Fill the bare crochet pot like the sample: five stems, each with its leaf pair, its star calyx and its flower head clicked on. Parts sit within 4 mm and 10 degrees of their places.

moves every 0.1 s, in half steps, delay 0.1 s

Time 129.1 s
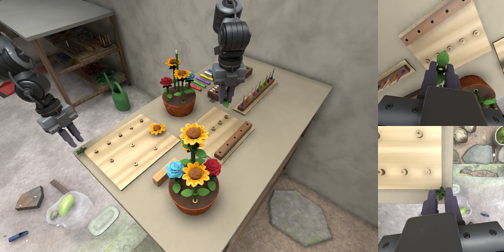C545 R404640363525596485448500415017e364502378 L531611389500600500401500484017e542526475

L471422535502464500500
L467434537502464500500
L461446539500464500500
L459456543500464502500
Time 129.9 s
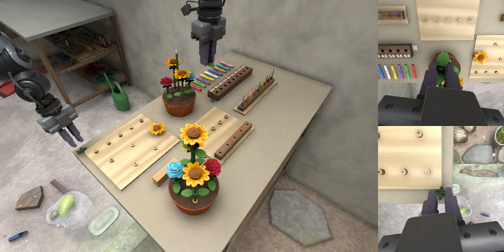C545 R404640363525596485447500415017e364502378 L514588407501600499424500435017e577522463

L454484550502464502500
L456484548500464500500
L458484546502464500500
L459484543502466500500
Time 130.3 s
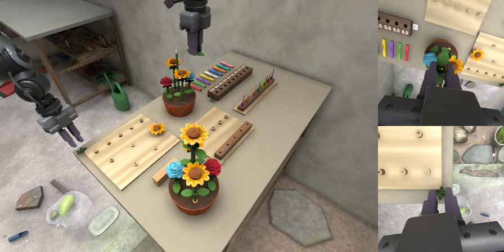C545 R404640363525596485447500415017e364502378 L505584418500600500445500416017e583522445

L467488537502474500500
L480492524500484500500
L489494513500492500500
L498498502
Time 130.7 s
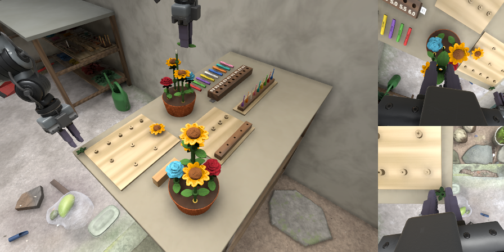C545 R404640364525596485447500415017e364502378 L498582425500600500461500408017e582523434

hold
hold
L486498497
L472496496
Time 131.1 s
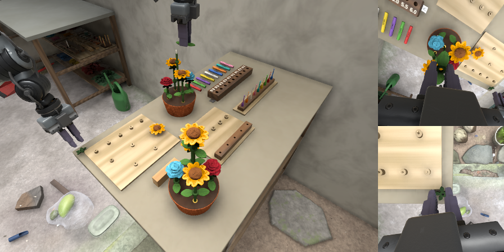C545 R404640364525596485447500415017e364502378 L498582425500600500461500408017e581523433

L463500495
L466510497
L478528498
L490540501500500502500
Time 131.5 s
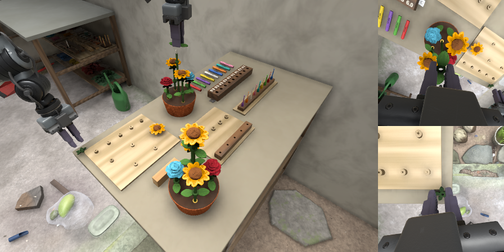C545 R404640363525596485447500415017e364502378 L491583424500600500461500408017e574526434

L498534502
L502524500
L502512496
hold
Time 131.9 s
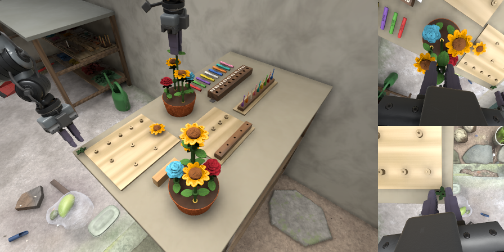C545 R404640363525596485447500415017e364502378 L490589424499600500461500408017e572527441

hold
hold
L502488502
L504470502
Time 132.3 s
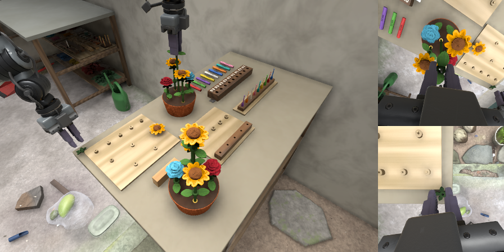C545 R404640364525596485447500415017e364502378 L490588424500600500461500408017e573527439

L514466501
L526472504
L535482505
L536492503e530484502
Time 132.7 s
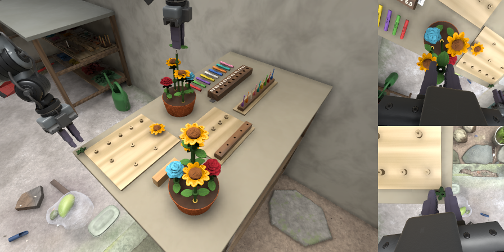C545 R404640363525596485448500415017e364502378 L495582425500600500461500408017e579524434

L524498502
hold
hold
hold
